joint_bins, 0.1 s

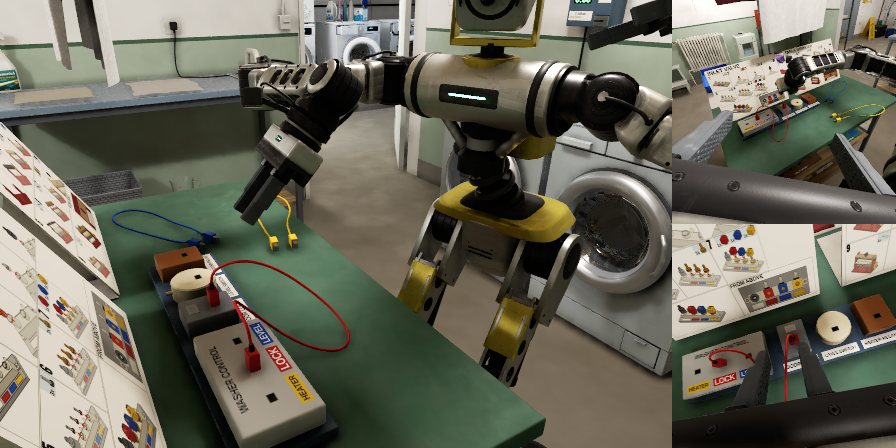R joints 92 19 -83 96 -129 101 92, 548 -75 191, 61 -24 -76, -37 -93 0, 32. L joints 25 69 65 136 -49 92 4, 210 257 425, 68 -67 -31, -74 -61 -30, 110. Torso joints 327. Base. Camera 918 472 461, -64 -64 -41, -70 71 -1

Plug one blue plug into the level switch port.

126 143 133 137 137 131 128 74 128 128 128 128 128 128 128 255 128 128 128 128
